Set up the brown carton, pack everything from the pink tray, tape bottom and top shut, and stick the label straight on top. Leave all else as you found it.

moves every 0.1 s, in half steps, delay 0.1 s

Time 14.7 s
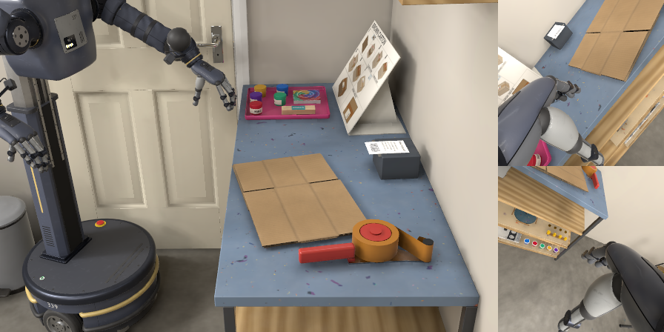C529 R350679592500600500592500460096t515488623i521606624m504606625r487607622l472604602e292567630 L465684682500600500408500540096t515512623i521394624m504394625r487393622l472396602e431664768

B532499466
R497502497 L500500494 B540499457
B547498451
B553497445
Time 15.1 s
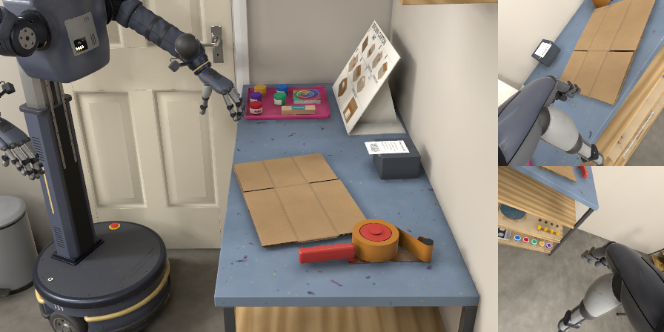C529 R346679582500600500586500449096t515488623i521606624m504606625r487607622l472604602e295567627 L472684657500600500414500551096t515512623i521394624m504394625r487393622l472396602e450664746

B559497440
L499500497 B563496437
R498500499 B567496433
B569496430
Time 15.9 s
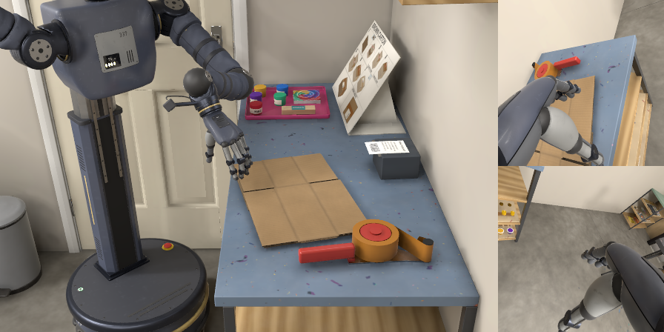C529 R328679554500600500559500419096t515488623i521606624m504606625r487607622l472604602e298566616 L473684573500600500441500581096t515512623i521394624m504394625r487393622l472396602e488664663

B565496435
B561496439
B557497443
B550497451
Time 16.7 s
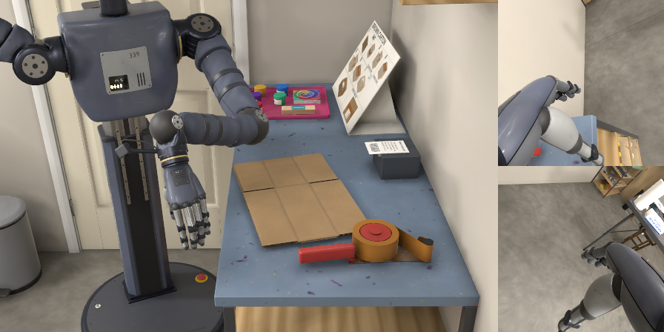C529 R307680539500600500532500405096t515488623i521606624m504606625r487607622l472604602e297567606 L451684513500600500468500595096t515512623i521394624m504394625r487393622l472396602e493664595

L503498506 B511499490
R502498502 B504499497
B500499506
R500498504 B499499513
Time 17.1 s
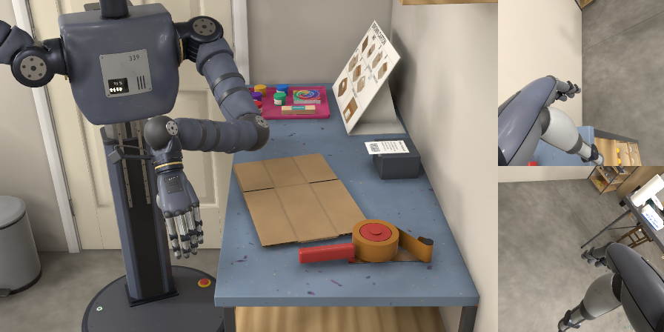C529 R308679537500600500531500405096t515488623i521606624m504606625r487607622l472604602e298567604 L451684511500600500469500595096t515512623i521394624m504394625r487393622l472396602e493664592

B499499521
R502500498 B500499529
L504500500 B500499537
L504500500 B500499544
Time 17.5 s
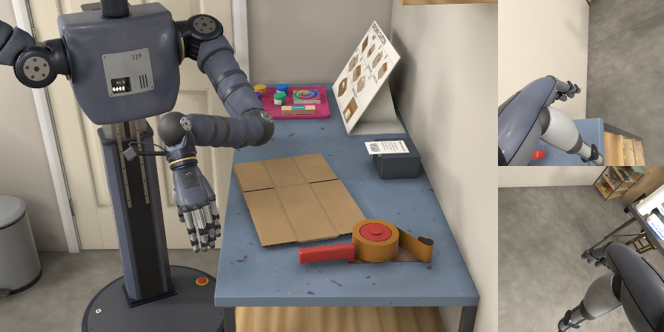C529 R316679531500600500538500407096t515488623i521606624m504606625r487607622l472604602e301567599 L461684514500600500462500593096t515512623i521394624m504394625r487393622l472396602e497664597

R504498500 B500499550
L502500502 B500499556
B500499562
B500499567
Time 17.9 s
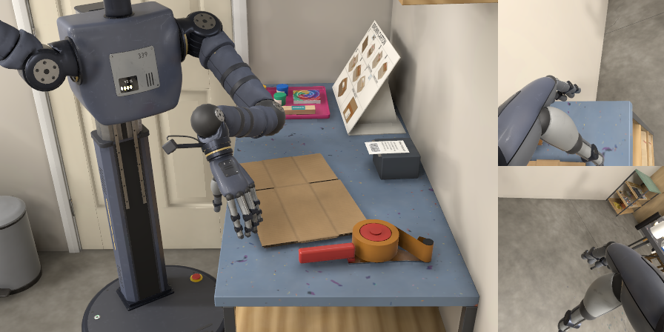C529 R337679519500600500552500414096t515488623i521606624m504606625r487607622l472604602e310567585 L483684525500600500448500586096t515512623i521394624m504394625r487393622l472396602e504664611

B500499572
B501499575
B501499578
B501499582
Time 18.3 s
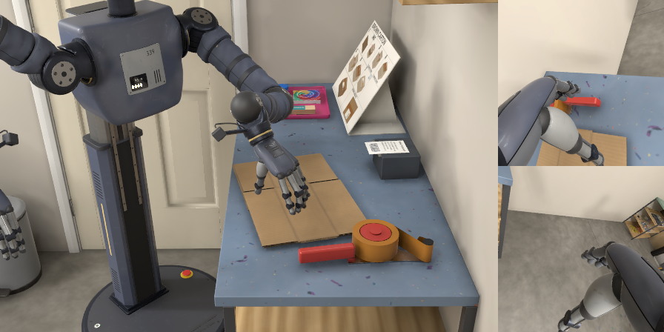C529 R372679507500600500571500430096t515488623i521606624m504606625r487607622l472604602e333567562 L512684549500600500429500570096t515512623i521394624m504394625r487393622l472396602e513664640

R502500501 L501500503 B500499584
B500499584
B501499584
B501499584
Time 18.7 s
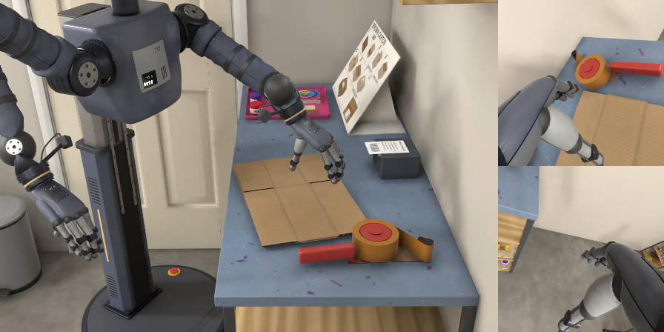C529 R411679504500600500586500450096t515488623i521606624m504606625r487607622l472604602e358567548 L535684580500600500414500550096t515512623i521394624m504394625r487393622l472396602e513664668

B501499583
B501499581
B501499578
B501499575
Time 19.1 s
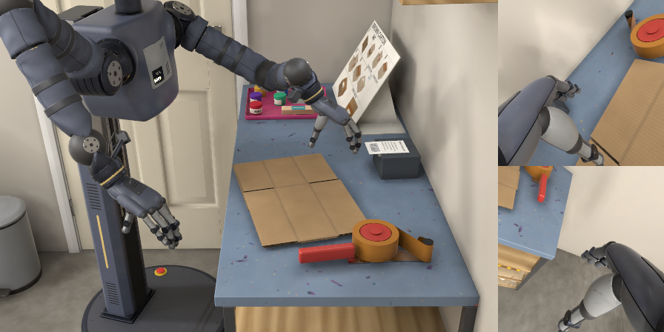C529 R443679509500600500595500469096t515488623i521606624m504606625r487607622l472604602e379567541 L549684610500600500405500531096t515512623i521394624m504394625r487393622l472396602e509664689

B501499571
L499498498 B501499567
B501499561
B501498555
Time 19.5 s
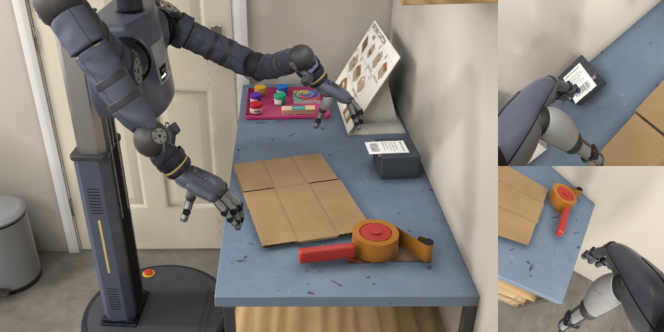C529 R473679521500600500599500490096t515488623i521606624m504606625r487607622l472604602e404567539 L555684641500600500401500510096t515512623i521394624m504394625r487393622l472396602e499664711

R497500499 B501498549
L499500498 B501498543
B501498535
R499500498 B501498528
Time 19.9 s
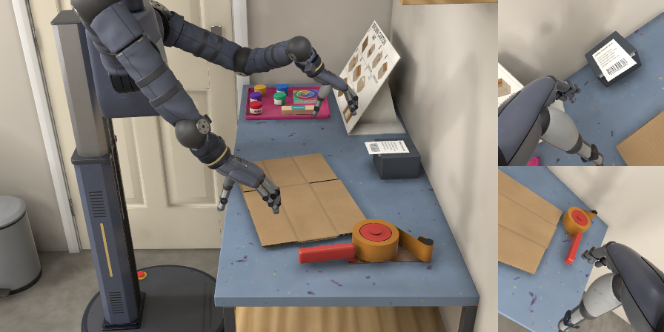C529 R493679533500600500600500505096t515488623i521606624m504606625r487607622l472604602e425567541 L555684665500600500400500495096t515512623i521394624m504394625r487393622l472396602e488664726

B501498521
R497500499 B501498513
R497498499 L499498498 B500498505
hold
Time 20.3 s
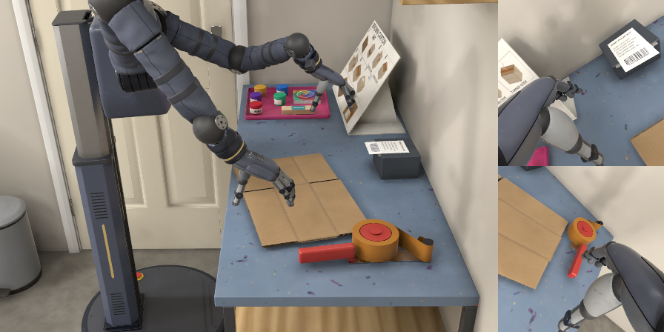C529 R498679537500600500600500509096t515488623i521606624m504606625r487607622l472604602e430567542 L555684671500600500400500491096t515512623i521394624m504394625r487393622l472396602e486664730

R497500499 L499500498
hold
hold
hold
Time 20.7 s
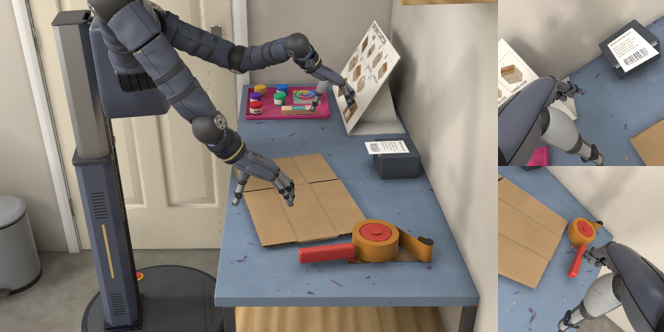C529 R498679536500600500600500509096t515488623i521606624m504606625r487607622l472604602e429567542 L555684671500600500400500491096t515512623i521394624m504394625r487393622l472396602e485664730

hold
hold
B500500500
R501500496497500499500
R502500489495498498500
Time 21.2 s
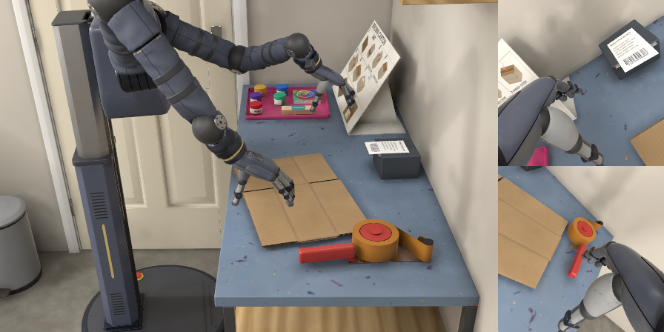C529 R498679536500600500600500509096t515488623i521606624m504606625r487607622l472604602e429567542 L555684671500600500400500491096t515512623i521394624m504394625r487393622l472396602e486664730

R506502481490498497500
R508502474487496498500
R510502467482494498500
R510504461480494496500
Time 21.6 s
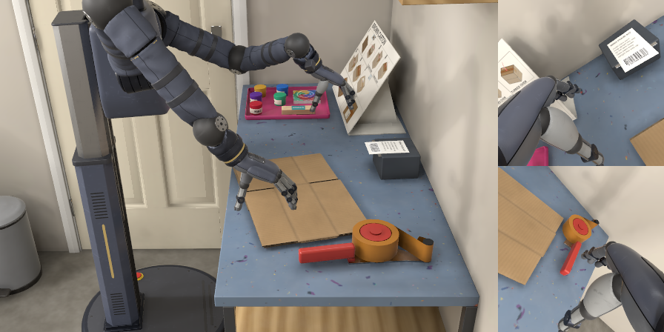C529 R499680531502600492599499512096t515488623i521606624m504606625r487607622l472604602e427569540 L555684671500600500400500491096t515512623i521394624m504394625r487393622l472396602e486664730

R510506456476494498500
R510506450474492498500e479532476
R511508447473490501500e478540474
R511510447470490504500e475548471
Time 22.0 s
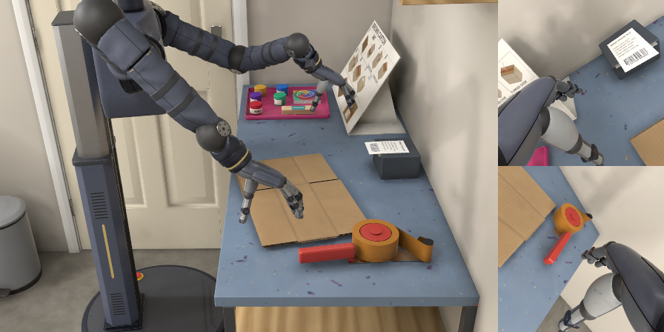C529 R502681521505597475598500517096t515488623i521606624m504606625r487607622l472604602e423575535 L555684671500600500400500491096t515512623i521394624m504394625r487393622l472396602e485664730

R510512450469488509500e477552470
R510512450470486510500e481558469
R510514454471484514500e486562471
R513516459470480519500e490566472
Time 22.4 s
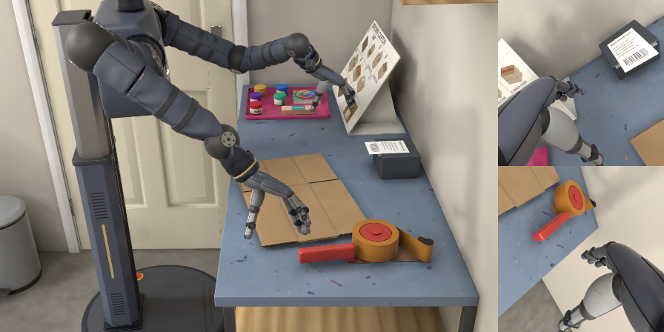C529 R504684508502588452595513527096t515488623i521606624m504606625r487607622l472604602e418589527 L555684671500600500400500491096t515512623i521394624m504394625r487393622l472396602e485664730

R514518468474476522500e497568473
R517518475477472525500e507568477
R520516485478468529500e514570478
R526514495481464530500e523566481
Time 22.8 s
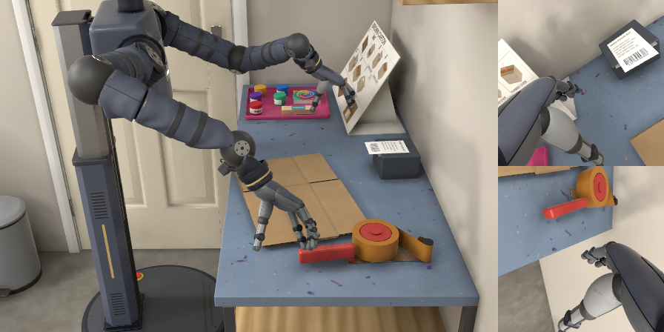C529 R508688502498578437584535541096t515488623i521606624m504606625r487607622l472604602e419604522 L555684671500600500400500491096t515512623i521394624m504394625r487393622l472396602e486664730

R531508504485458531500e529560486
R532506514488454532500e537558489
R538502523492452532500e546556493
R538502531498448532500e553552494
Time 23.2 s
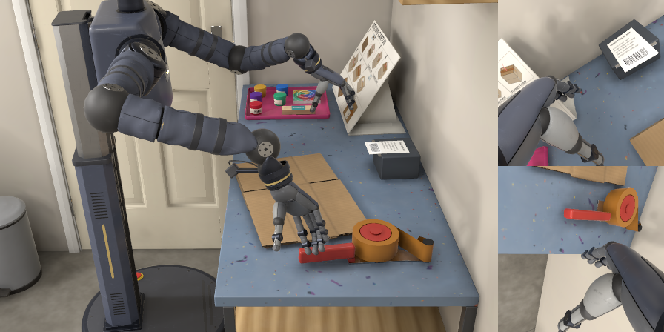C529 R515689504503572430556557560096t515488623i521606624m504606625r487607622l472604602e427617520 L555684671500600500400500491096t515512623i521394624m504394625r487393622l472396602e486664730

R538502544509446533500e558544501
R537502557520446533500
R534506573533448533500
R528506586544456529500e575528514 Le500500500
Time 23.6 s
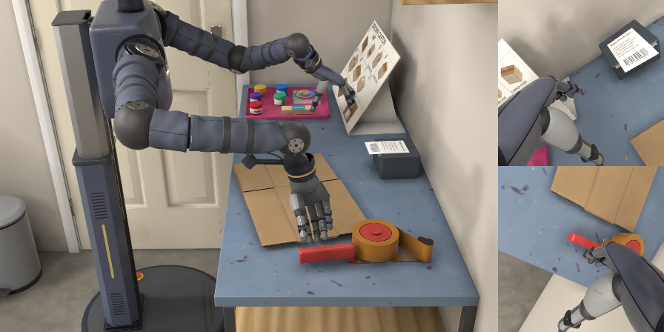C529 R523690517510582444513555583096t515488623i521606624m504606625r487607622l472604602e441626521 L555684671500600500400500491096t515512623i521394624m504394625r487393622l472396602e486664730

R519504586551468525500e568516514
R515496580551478520500e556510516
R512492570550486516500e552510516
R511488564547490513500e546508516
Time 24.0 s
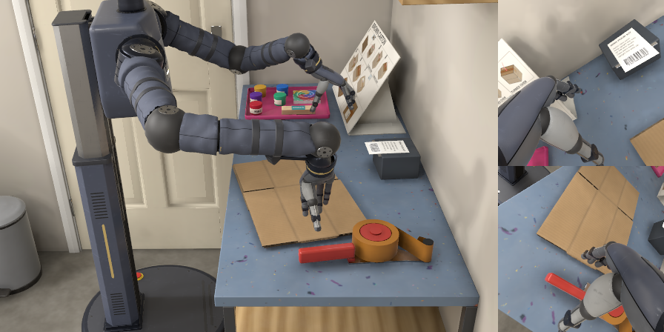C529 R526690536503598480489520597096t515488623i521606624m504606625r487607622l472604602e454628524 L555684671500600500400500491096t515512623i521394624m504394625r487393622l472396602e486664730

R513484555542494511500e541506515
R514482548539496508500e531506515
R514480540534496505500e528504514
R512480534528498503500
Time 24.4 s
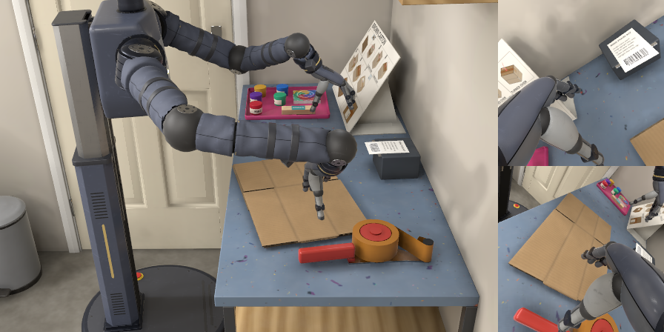C529 R529686547496600509484491598096t515488623i521606624m504606625r487607622l472604602e462630528 L555684671500600500400500491096t515512623i521394624m504394625r487393622l472396602e486664730

R512480528523498500500
R509486520520498502500
R507488514515500501500
R506490511508500499500
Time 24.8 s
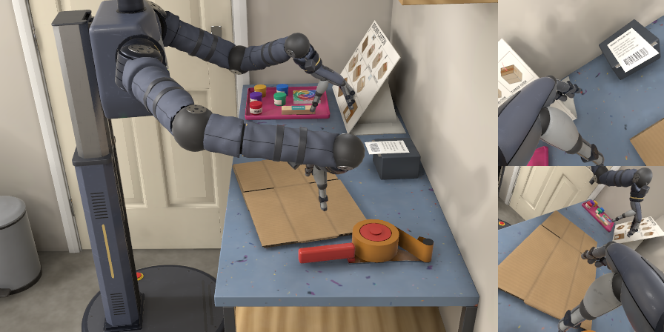C529 R531683552495597523483477596096t515488623i521606624m504606625r487607622l472604602e465631529 L555684671500600500400500491096t515512623i521394624m504394625r487393622l472396602e486664730

R502496506504500499500
hold
hold
Re500492500
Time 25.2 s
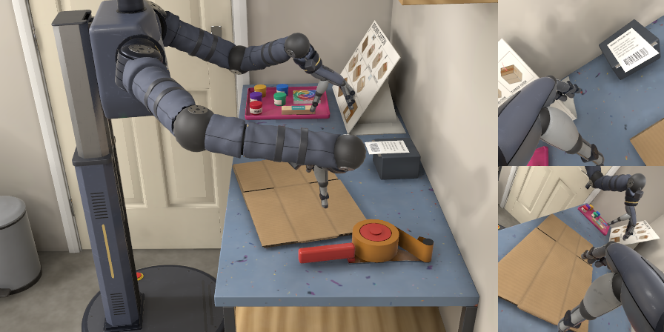C529 R531682554496597526483474595096t515488623i521606624m504606625r487607622l472604602e465631530 L555684671500600500400500491096t515512623i521394624m504394625r487393622l472396602e486664730

Lt511493502i500495498m500498500
R500498500 Lt543468499i502485493m500490498r500495498l499499499
Lt559437483i504470481m500476494r498486495l496494496
Lt546414463i505471479m500462483r496472485l492487489
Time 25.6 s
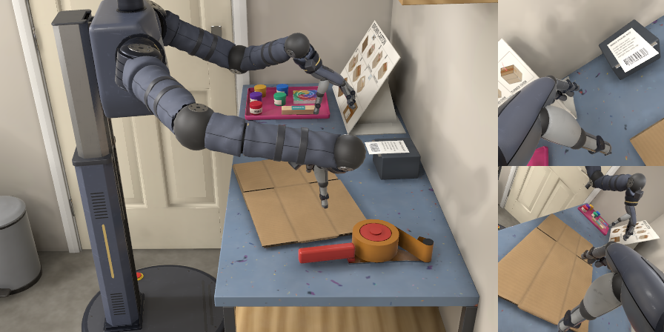C529 R531682553496597525483474595096t515488623i521606624m504606625r487607622l472604602e465630530 L555684671500600500400500491088t556485623i523379617m504383624r487388620l471396602e485664730

Lt502413452i504476478m500465480r496470480l490485487
Lt484443466i502486485m501483488r497479484l492487487
Lt481473484i501494493m501491491r498489490l495492492
Lt489490494i501497496r499495495
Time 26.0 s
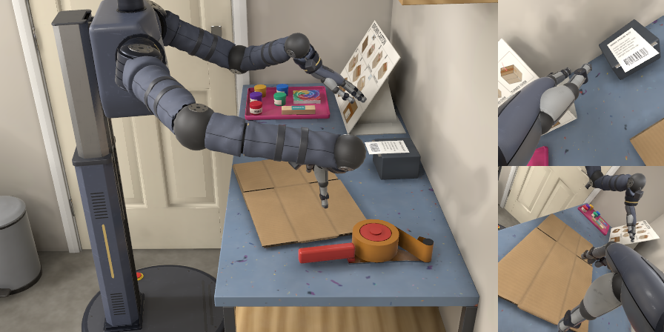C529 R531682553496597525483474595096t515488623i521606624m504606625r487607622l472604602e465630530 L555684671500600500400500491033t564402578i526358599m504351606r483359601l462382592e485664730

Lt493496498m500496496l499497496
Li500500499l499498497
Re498518501
Re496528501 Li500500499
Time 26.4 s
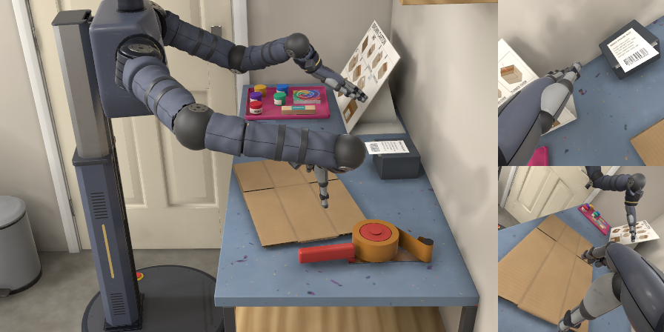C529 R531682553496597525483474595096t515488623i521606624m504606625r487607622l472604602e465632530 L555684671500600500400500491027t555396575i526361602m505347602r482355598l460378586e485664730

Re501526502 Li500496495l500499499
Re499522503
Re501526504
Re501524504
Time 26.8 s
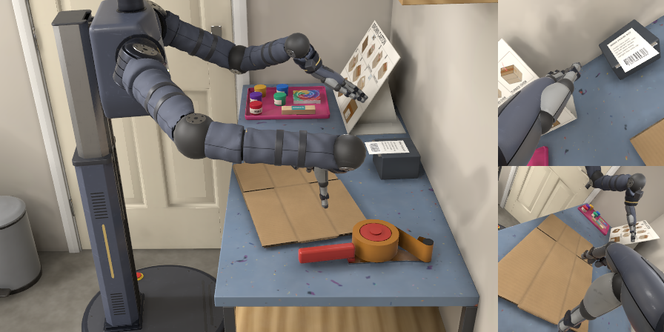C529 R531682553496597525483474595096t515488623i521606624m504606625r487607622l472604602e465636530 L555684671500600500400500491028t555396575i526360601m505347602r482355598l460377585e485664730

Re502526506
Re503530508
Re503528508
Re505528509
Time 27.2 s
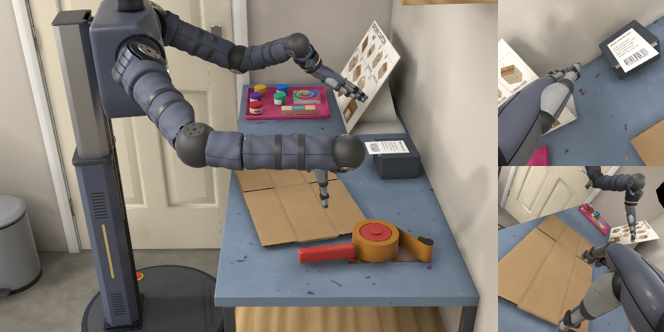C529 R531682553496597526483474595096t515488623i521606624m504606625r487607622l472604602e465643532 L555684671500600500400500491028t555396575i526360601m505347602r482355598l460377585e485664730

Re506528511
Re506530513
hold
hold
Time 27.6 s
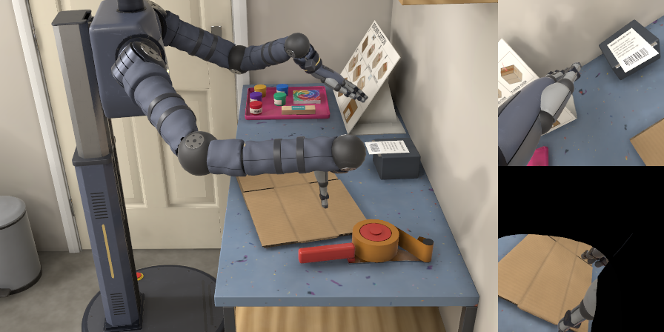C529 R531682553496597526483474595096t515488623i521606624m504606625r487607622l472604602e465648533 L555684671500600500400500491028t555396575i526360601m505347602r482355598l460377585e485664730

hold
R500506500503500501500t500501500i500499500m500499500r500499500 L494502502500504500500
R504536501517502507500t500509501i500491501m500491500r500491500l500493504 L474514509506520504500
R508572499534504512500t500511501i500487501m500488500r500488500l500491505 L452528519510538511500
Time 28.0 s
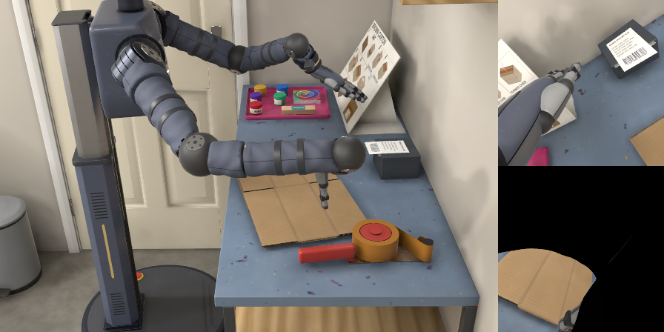C529 R531683553495596528484472595096t515489623i521605625m504606625r487606622l472604602e466648534 L554684671500600500400500494028t555396575i526360601m505347602r482355598l460377585e485664730

R504590501521508505500t500515501i500486501m500488500r500488500l501491504 L439536525512548515500
R495590504495512493500t500513500i500488500m500488500r500488500l501490504 L433536525512552515500
R488578502477504489500t500502500i500499500m500499500r500493500l500494502 L426530526512556515500
R489564499475488494500t500511500i500495500m500496500r500493500l500493502 L421524527512556515500
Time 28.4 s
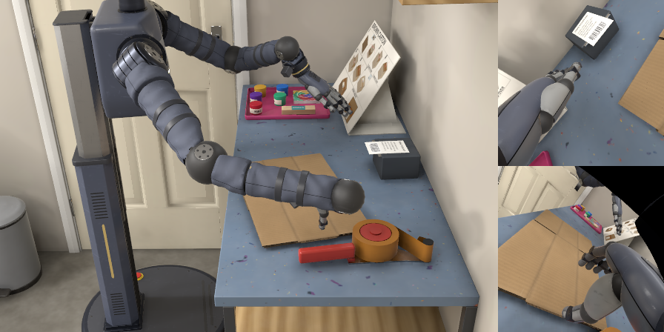C529 R531702554496593536490464593069t515505624i521587626m504590625r488590622l473592608e468656539 L541692676492599511405489529028t555396575i526360601m505347602r482355598l460377585e480667740

R498542501483486500500t500504500m500495500 L421524529510556516500i501497496
Rt500504500i500496500m500495500 L423524529508556516500
Ri500501500m500499500 L423522527508556516500
Ri500499500m500498500 L420518526507556514500
